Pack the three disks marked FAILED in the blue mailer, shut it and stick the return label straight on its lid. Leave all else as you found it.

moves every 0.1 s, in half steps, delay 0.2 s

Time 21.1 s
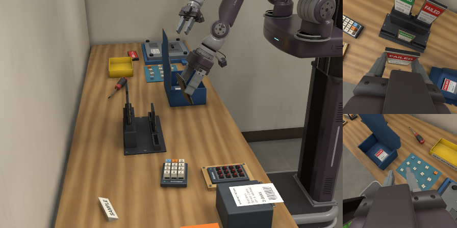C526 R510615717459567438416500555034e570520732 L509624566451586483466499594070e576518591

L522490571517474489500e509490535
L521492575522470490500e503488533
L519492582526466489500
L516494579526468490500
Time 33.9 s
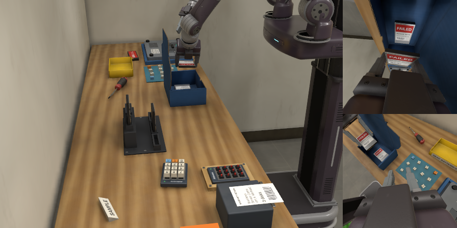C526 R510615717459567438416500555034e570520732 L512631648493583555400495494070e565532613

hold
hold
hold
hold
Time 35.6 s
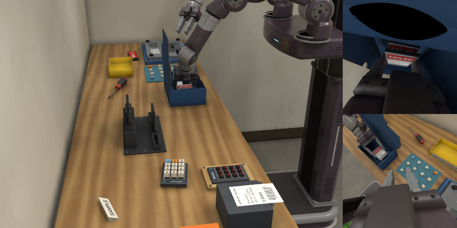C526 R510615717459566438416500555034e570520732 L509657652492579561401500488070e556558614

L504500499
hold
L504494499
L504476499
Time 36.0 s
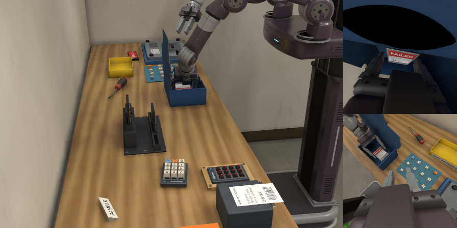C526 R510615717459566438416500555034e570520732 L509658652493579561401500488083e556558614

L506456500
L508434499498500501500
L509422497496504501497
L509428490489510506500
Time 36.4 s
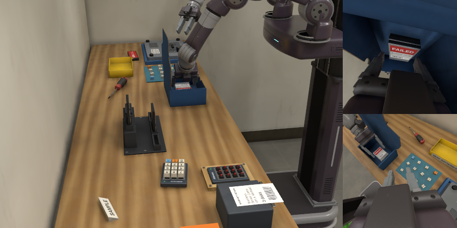C526 R510615717459566437416500555034e570520732 L509651652492579561401500488083e558550614

L508444480481518511500
L506466475473524514500
L504482471469526515500
L502486465464530519495
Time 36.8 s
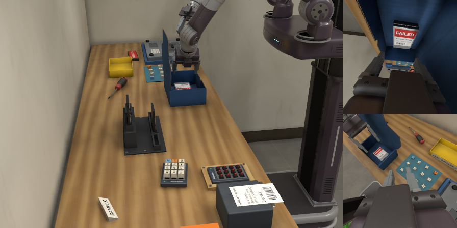C526 R510615717459566437416500555034e570520732 L511638650492583555400494495083e562539615

L500486460461534523493
L500486464465532521500
L500488470473528518500
L501488468473530518500
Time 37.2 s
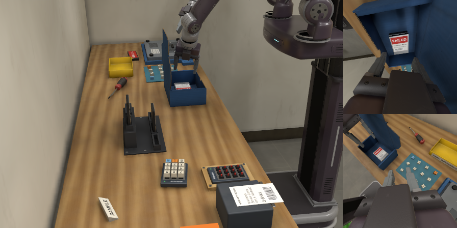C526 R510615717459566437416500555034e570520732 L511635643489593534404481520073e565532618

L500486466469532520495
L501484468471532519500
L501484468475532518500
L499484468476532517500
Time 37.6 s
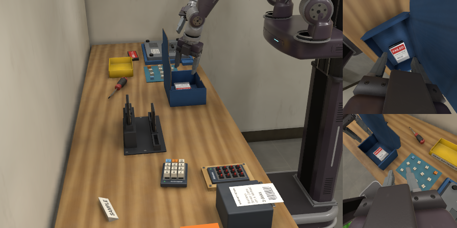C526 R510615717459566437416500555034e570520732 L511632636481597516415475546068e569526619

L499482468476532517494
L499482468477534519500
L501482468479536518500
L501482468483534517500
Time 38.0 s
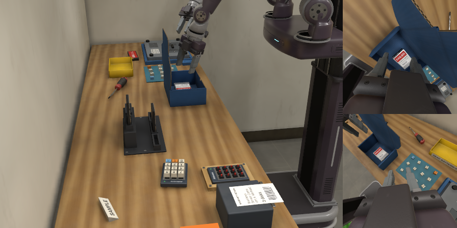C526 R510615717459566437416500555034e570520732 L510629628469595503436476573062e574521619

L499482468485532516494
L499480468485534518500
L498478467487536517497
L500478466490536519500
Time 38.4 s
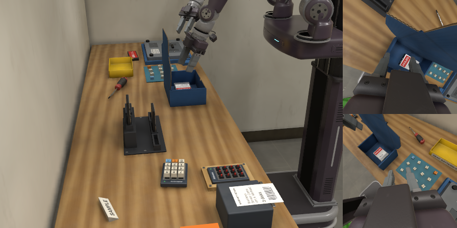C526 R510615717459566437416500555034e570520732 L510625623458591501457479588056e577519617

L500478466494534517497
L499478468497534516500
L500478470500534517496
L501476468502536518500
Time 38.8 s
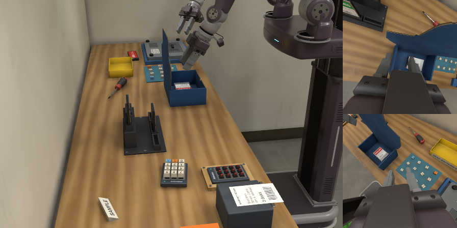C526 R510615717459566437416500555034e570520732 L509621616447584507485483597050e579515611

L502474465504538516496
L504476469503536514500
L503480473502534512497
L501484478502538510500
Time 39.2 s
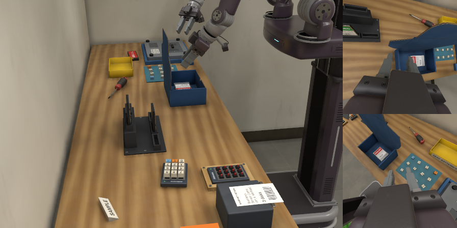C526 R510615717459566437416500555034e570520732 L509616609441577524515482597042e579512601

R499498498502498499500 L496484482501542508500
R492494484502488499500 L493486488500542506500
R481490464504478499500 L491492493498540505497
R471486449506468498500 L486494497496544506500
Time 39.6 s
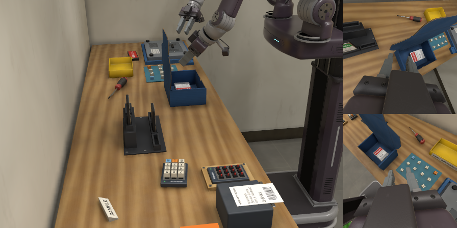C526 R509615717460567438416500554034e570520732 L508612604444572541544483588039e577513592

R463484439508462497500 L483496500493546505500
R461484440510462498500 L484498502491542503500
R464484443510466498500 L484500504491538503500
R467486446513468500500 L481500507486544503500
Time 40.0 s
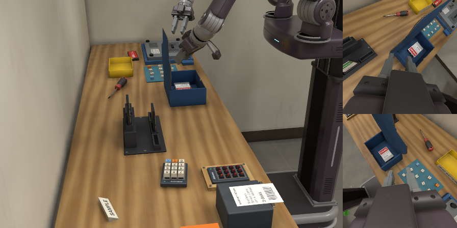C526 R502613705479571433405500530034e561524724 L505611603460573556574489567036e571519587

R466492447517468500500 L479502506479552501500
R460498442521468499500 L476502504477552500500
R457504441523470500500 L475504503477548500500
R465506451520476501500 L481502501481538501500
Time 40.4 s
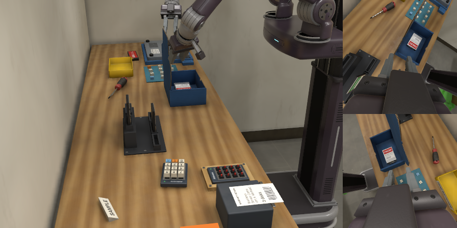C526 R493611693496579439400499505034e553530715 L500611604480580557593496537036e564527589

R477504466515482501500 L489500500486526503500
R491500482 L498498501492514503500
hold
hold
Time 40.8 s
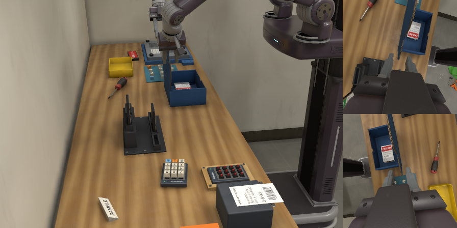C526 R486612684506586450401501489034e548536708 L496612604493586550599499514036e560532591

hold
hold
hold
R504512499501498502500 L502512512
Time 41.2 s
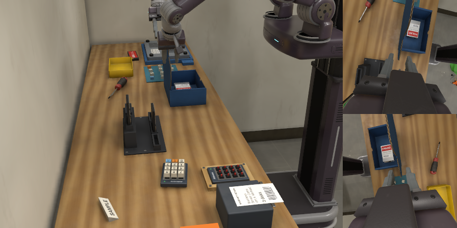C526 R486612683506587450401500488034e547537707 L496612604494587549599500512036e560533592

R505528496499498504500 L502526523501498502500
R507540491 L501536527
R505542485501500502500 L501540525499500503500
R504536482501500502500 L500536523
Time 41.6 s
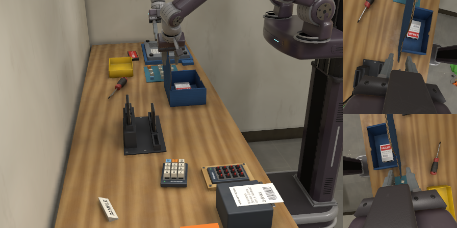C526 R486615683506587450401499487034e547538707 L496615606493587550599500513036e559534593

R505528483 L501528519501500502500
R505516490 L502516510
R503504497501500502472 L503504503500500500471
hold
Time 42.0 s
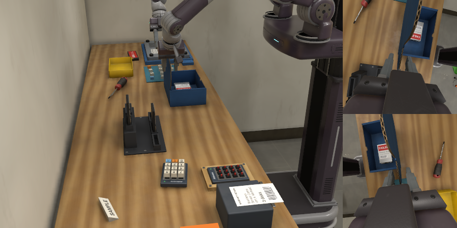C526 R486624679505587451401498487034e546542705 L495624612492587550599501512036e557538595

hold
hold
R504498501500502500500 L503498501501498502500
R509498501498512501500 L505498502501488504500
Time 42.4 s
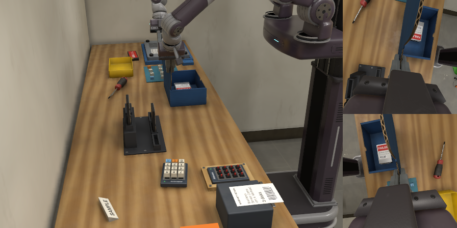C526 R486625679504587451401498487006e546541705 L495624612493587550599501513007e557538595

R513498500497524503500 L512498504499476504500
R517500500496534508500 L517498506500466506500
R521500499495542508500 L520500508503458509500
R523502498495546508500 L521500510503456509500
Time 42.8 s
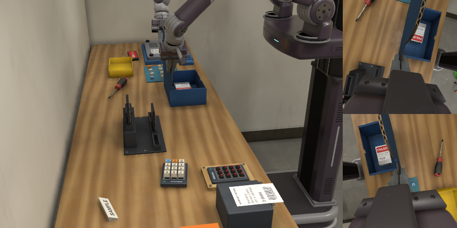C526 R487625679499586450400496496006e548537705 L496624612486586549598503522007e559534596

R522502496495546508500 L519500510501454508500
R521504494494546506500 L517500513503454509500
R521504492492544507500 L516502515505456509500
R521506492490544508500 L516504515505456509500
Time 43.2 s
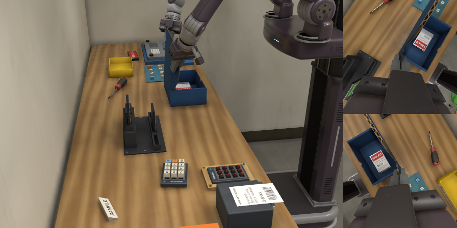C526 R492625679473583452406489534006e558526705 L500624613462583541582510556007e567523599

R520508491490544508500 L516504515505456509500
R518508491492544507500 L516504515505456509500
R518508491489544506500 L514504514505456509500
R516508490488544507500 L510504516505456509500
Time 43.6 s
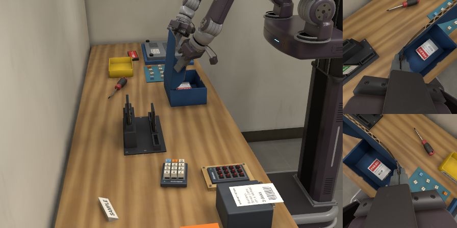C526 R496625678453578459424487564006e567524701 L504625615444578528557511581007e574522604

R513508489488544507500 L508504516508456510500
R512508487488544507500 L509504518510458509500
R512508487488540507500 L508504516509460507500
R512510485488536507500 L508504516508464510500
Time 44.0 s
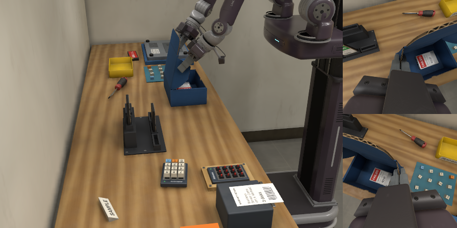C526 R499626676437572472451490587006e580530697 L506626618432572511525508597007e581525612

R512512487486532509500e521522482 L507506514507468512500e505508519
R514514491487530511500e496504476 L507508514507470514500
R514516493488528515500e488506473 L507510514506472517500e499510520
R517518494489524521500e490520472 L511514513504476522500
